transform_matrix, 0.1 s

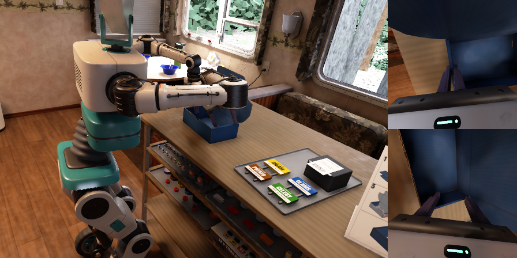R 539 -88 74, 47 -2 -88, 87 -14 47, 81. L 499 134 56, 17 0 -99, 7 -100 1, 9. Base. Camera -179 -1020 628, 45 77 -45, 88 -46 11
right matrix: 0.132 0.874 0.468 0.539 0.990 -0.139 -0.020 -0.088 0.047 0.466 -0.883 0.074; gripper: 0.081
left matrix: 0.983 0.074 0.168 0.499 0.075 -0.997 0.002 0.134 0.168 0.011 -0.986 0.056; gripper: 0.009
base: 0.000 0.000 0.000

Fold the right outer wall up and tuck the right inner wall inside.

right matrix: 0.133 0.874 0.467 0.541 0.991 -0.118 -0.061 -0.100 0.002 0.471 -0.882 0.054; gripper: 0.080
left matrix: 0.982 0.074 0.171 0.500 0.074 -0.997 0.010 0.143 0.172 0.003 -0.985 0.056; gripper: 0.006
